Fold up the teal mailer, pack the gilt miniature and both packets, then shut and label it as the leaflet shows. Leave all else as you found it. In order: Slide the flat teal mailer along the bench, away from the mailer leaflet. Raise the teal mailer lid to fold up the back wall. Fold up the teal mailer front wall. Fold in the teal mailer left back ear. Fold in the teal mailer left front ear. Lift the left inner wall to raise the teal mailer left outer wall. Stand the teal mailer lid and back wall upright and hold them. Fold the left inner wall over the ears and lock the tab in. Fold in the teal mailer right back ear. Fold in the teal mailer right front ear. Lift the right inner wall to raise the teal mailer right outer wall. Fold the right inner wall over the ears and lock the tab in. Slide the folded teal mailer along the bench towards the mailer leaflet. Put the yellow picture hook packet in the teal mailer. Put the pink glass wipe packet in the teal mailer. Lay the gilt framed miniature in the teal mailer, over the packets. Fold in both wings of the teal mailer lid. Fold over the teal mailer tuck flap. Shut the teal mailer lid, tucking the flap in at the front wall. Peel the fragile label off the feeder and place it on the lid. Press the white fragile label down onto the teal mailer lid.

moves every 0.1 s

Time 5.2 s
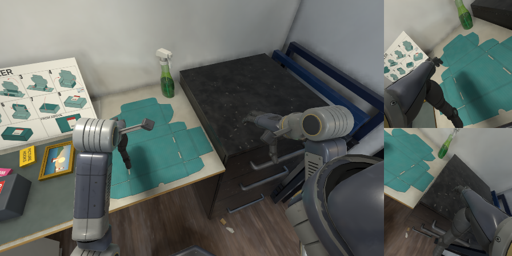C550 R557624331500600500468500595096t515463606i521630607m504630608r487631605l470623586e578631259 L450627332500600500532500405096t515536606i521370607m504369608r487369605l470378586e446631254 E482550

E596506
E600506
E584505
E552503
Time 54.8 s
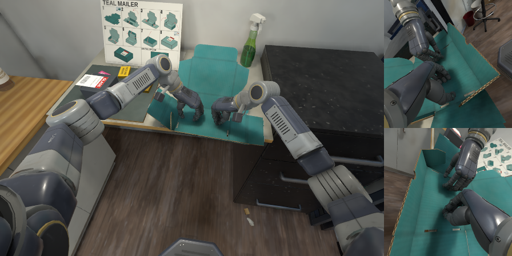C552 R526643365499600502418498557000t515544623i522549625m505547623r488551622l472553609e584609285 L496643371495600501401494516034t515478624i521430625m504429625r487427622l473425609e431587316 E508552

R503504496497502499500t503521490i498489495m500499499r499503500l499503501 Li500496502
R506485495495507501500t501497500i500509501m499517503r499516502l497513503
R510470496495513504500t500471503i500531502m499534503r499533501l498529502 Lm500496501
R514467498495520507500t500463503i500535501m499536502r500535499l502530499 Li499495502
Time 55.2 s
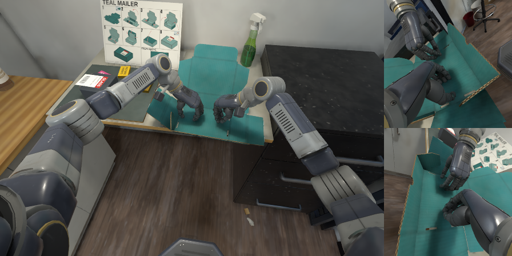C552 R528636363496600497424498565007t515539624i522560627m505563626r486567624l469567612e586608284 L496642371495600501402495516034t515478624i521430625m504429625r487427622l473425609e431587316 E508552

R517473498493524509500t500464501i499529499r501524498l503524496
R518477498493526510500i499515498m500513499l503513496e510501491 Li499494502
R518480499493526509500 Lm500497501
R518483502493525509500m500504499 Li499494501m500498501
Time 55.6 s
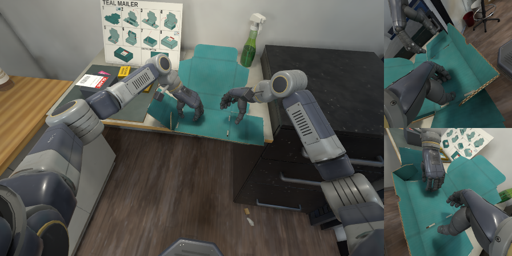C552 R536626362480598492454497589070t515504625i521590626m504589626r487591622l473589609e590609280 L496643371495600501402495516036t515478624i521429626m504427625r487427622l473425609e431587316 E508552

R517487507493525510500
R517493512493525510500l499503499 L496515500i499493501
R517498517493525509500
R517501521493525509500 Lm500499501
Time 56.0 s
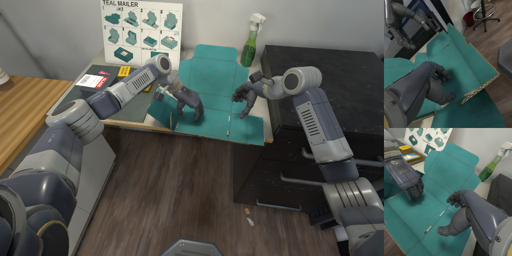C552 R543622367462592493491504600072t515503625i521590626m504591625r487591622l473590609e590610280 L496643371495600501402495517036t515478624i521429625m504427625r487427622l473425609e431587316 E508552

R517502523493525509500 Li499492501
R517503523493525509500e499495507
R517504525494525509500
R516507528494525509500 Li499491501m500499501
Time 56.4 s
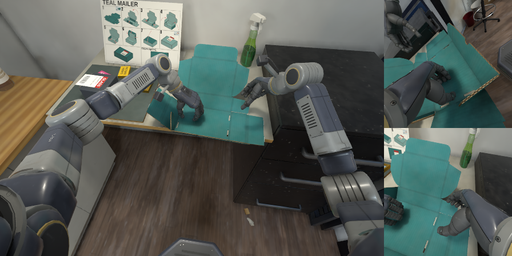C552 R550622377448586501527515595072t515503625i521590626m504591625r487591622l473591609e589608283 L496642371495600501402495517035t515478624i521429625m504427625r487427622l473425609e431587316 E508552

R512512533495520507500
R506520538497511504500
R502519531499505501500 Li499491502m500500502
R500510515 Li499490502
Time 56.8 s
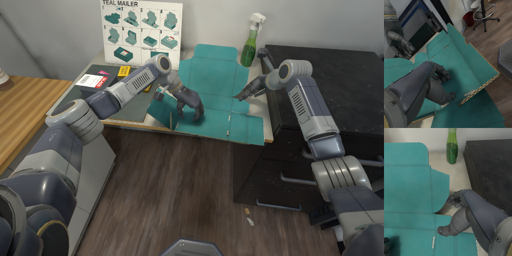C552 R553629391443582507544524587072t515503625i521590626m504591625r487591622l473591609e584603290 L496642371495600501402495517036t515478624i521429625m504427625r487427622l473425609e431587316 E508552

hold
hold
hold
Li499489501m500501501
hold
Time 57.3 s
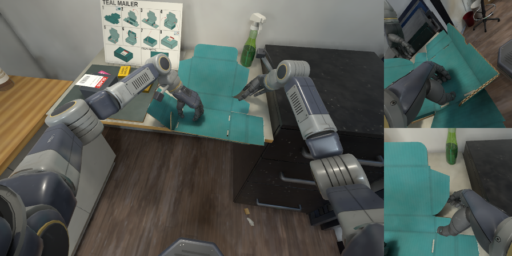C552 R553629392443582508545523587072t515503625i521590626m504591625r487591622l473591609e583603290 L496642371495600501402495517036t515478624i521429625m504427625r487427622l473425609e430587316 E508552

R500502502
R500502503
Li499488501
hold
Li499488502
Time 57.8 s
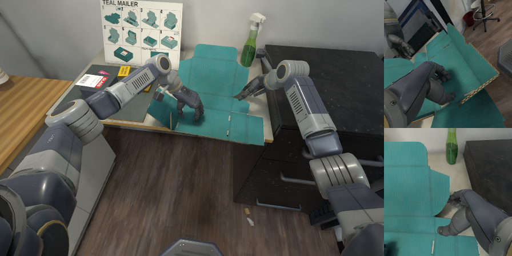C552 R553630393443582508545523587072t515503625i521590626m504591625r487591622l473591609e583602291 L496642371495600501402495517036t515478624i521429625m504427625r487427622l473425609e430587316 E508552

R498502499 Lm500502502
R492508495 Li499487502
R487515491 Lm500502501
R483517489
